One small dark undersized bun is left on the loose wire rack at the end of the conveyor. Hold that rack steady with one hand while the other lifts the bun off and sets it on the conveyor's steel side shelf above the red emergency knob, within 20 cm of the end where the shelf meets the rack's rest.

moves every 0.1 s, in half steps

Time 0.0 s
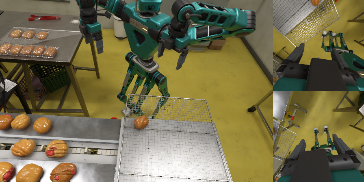C551 R450618412500600500432500573094e423575479 L537611382500600500432500573094e606574401

hold
R506508497493500493500 L497504494498500502500
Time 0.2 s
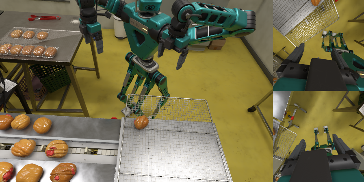C551 R450618411501600499432501573094e423575479 L537611382500600500432500573094e606574401

R515522489481500482500 L491510483496502504500
R523538484476498476500 L485518471495502506500
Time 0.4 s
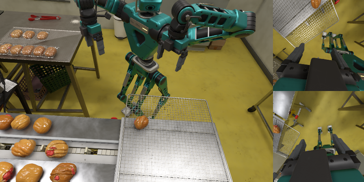C551 R452621410508599491432512572094e420578481 L536612380498600498432500574094e606574400

R530552481474498474492 L481526460495502506500
R536558479474498474500 L480530454495502508500
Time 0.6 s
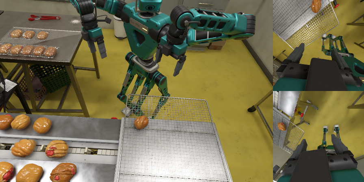C551 R456627408518597481433526570086e415583483 L534616375496600497433500574094e605576397

R536560479474498474491 L478530454493502507497
R536560479474498472500 L478530454493502505500
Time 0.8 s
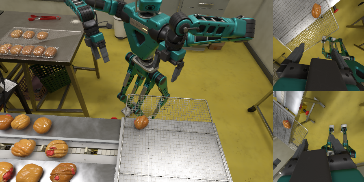C551 R460634405528592472436540566077e411589485 L531619370493600494433500575094e605577395

R536560479474500472490e470560519 L478532454493502505500
R534560479474500474500e474558520 L478534456493502507500
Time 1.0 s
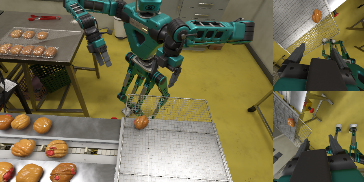C551 R464641403538585463441553561067e408596487 L529623365491599492434500575091e603579392

R536558481472498473490 L478534456493502507500
R536558481472498473500 L478536458495502506500
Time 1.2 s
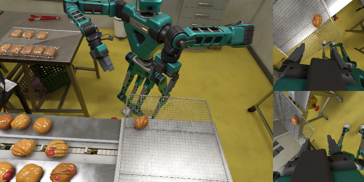C551 R467646401544579457445561556059e405603488 L527626361489599491434500576091e602580389

R534558481474500474490 L477538460495504506500
R536556479474500474500 L479538460493504507500
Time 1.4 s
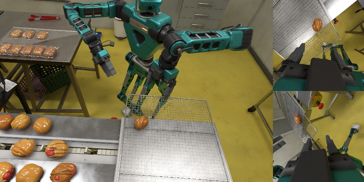C551 R472654399554567448453574548049e404612490 L524631355486598489436499577091e601582387

R536554479474498474490 L479540462493502507497
R536552477474498474500 L479542464493502505500
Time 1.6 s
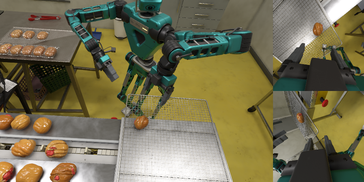C551 R476660396560556443461583540040e404621490 L521636351483598487436499577088e600584384

R536552475474500474492 L479544466493502505500
R540548473474500474500 L479546468493502507500
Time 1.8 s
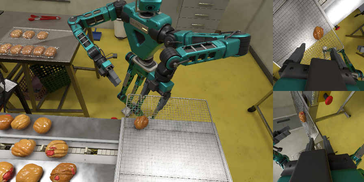C551 R481665393566543438470590531032e405632490 L519641347481597485437500578088e599585382

R543544472472498473500 L480546472495502508500
R541536469472498473500 L484544478495502508500
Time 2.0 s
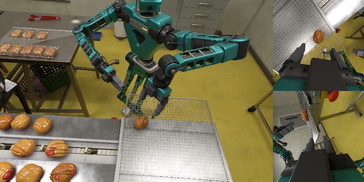C551 R484669391569533436477594523032e410646490 L517645345479596484438500578088e598588380

R537526471474500474500 L485540485493502505500
R532516477474500476500 L489532489496502504500
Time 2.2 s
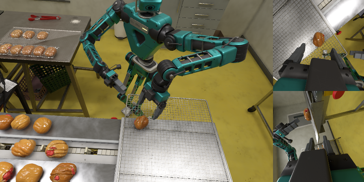C551 R489672387572516433489599512032e418660491 L516650343476595481438500579088e597590379

R524508480474498476500 L493526493
R515504487480500480500 L494516495
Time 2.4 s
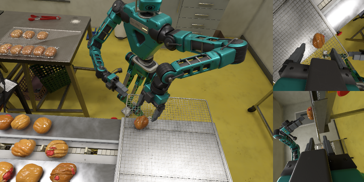C551 R491673385574503432498600502032e428671493 L515653342476595481439500579088e597591378

R507502495 L498506498
hold
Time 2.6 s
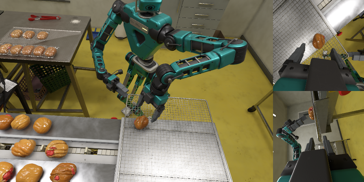C551 R492673385573500432500600500032e433675493 L515653342476595481439500579088e597591377

L500500500
hold
R513500489e519510490 L496516498500502500500
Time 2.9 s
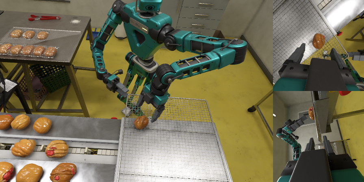C551 R492673385573500432500600500032e433675493 L515653342476595481439500579088e597591377

R533500471500500500489e539514471 L491538493500506500500
R539502463 L487556489500510500500
